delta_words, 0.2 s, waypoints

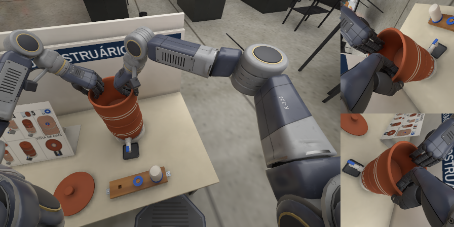R -151 424 403, 19 96 19, -98 19 -1, 10, tips 14 36 124, 17 60 126, 4 61 125, -12 64 122, -27 67 109. L -318 426 401, -16 97 20, -99 -16 -1, 10, tips 15 -35 124, 21 -61 126, 4 -61 126, -13 -65 121, -27 -68 109. Base. Head 0 54. Camera 737, 0 81 58, 100 0 0

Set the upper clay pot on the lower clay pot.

R up 1 tipaway 0 open 22t501486500i502511499m500508499r500511500l500511500 L right 1 tipaway 0 open 24t500514500i500488500m500488500r500489500l499489500 B500500500 E499500
